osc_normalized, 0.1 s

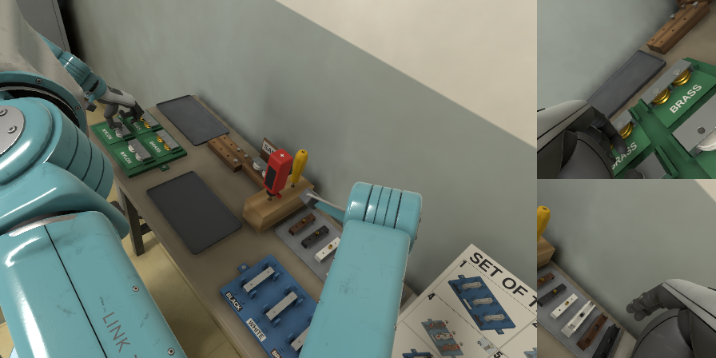R 405 -441 264, 0 0 -100, 100 0 0, 96, tips 15 -12 123, 21 106 124, 4 106 125. L 341 311 41, 0 0 -100, -100 0 0, 12, tips 18 -27 106, 17 -66 108, 6 -43 74. Base. Camera 42 -502 706, 56 44 -71, 73 -66 17

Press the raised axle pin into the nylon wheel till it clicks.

[0.000, 0.000, 0.000, 0.000, 0.000, 0.000, -1.00, 0.000, 0.000, 0.000, 0.000, 0.000, 0.000, 0.000, 0.000, 0.000, 0.000, -0.001, -0.042, 0.000, 0.000, 0.000, 0.74, 0.000, 0.000, 0.000, 0.000, 0.000, 0.000, 0.000, 0.000, 0.000, 0.000, 0.000, 0.000]
